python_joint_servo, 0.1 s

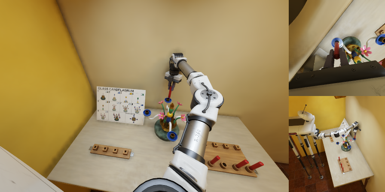R joints 19 103 -92 49 -78 99 -128, 900 72 1074, -3 -1 -100, -36 -93 2, 17. Torso joints 680. Base. Camera 250 32 1484, 73 29 -62, 37 -93 0
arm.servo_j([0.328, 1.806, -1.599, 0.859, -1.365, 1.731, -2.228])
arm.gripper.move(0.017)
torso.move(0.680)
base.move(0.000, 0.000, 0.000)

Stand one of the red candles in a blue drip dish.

arm.servo_j([0.337, 1.806, -1.597, 0.884, -1.363, 1.727, -2.213])
arm.gripper.move(0.000)
